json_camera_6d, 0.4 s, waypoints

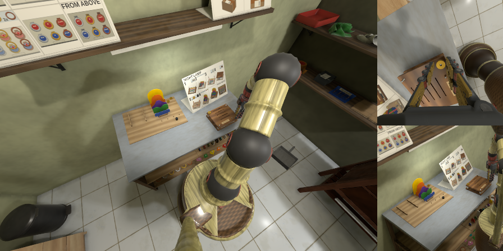R 384 -88 985, 0 53 85, 11 84 -53, 33. Base. Camera 870, 0 -53 -85
{"arm": {"position": [0.384, -0.088, 0.985], "rotation": [0.994, -0.092, 0.056, 0.107, 0.842, -0.528], "gripper": 0.033}, "base": [0.000, 0.000, 0.000]}

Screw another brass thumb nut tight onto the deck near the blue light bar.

{"arm": {"position": [0.384, -0.089, 0.985], "rotation": [0.864, -0.429, 0.264, 0.504, 0.735, -0.454], "gripper": 0.022}, "base": [0.000, 0.000, 0.000]}
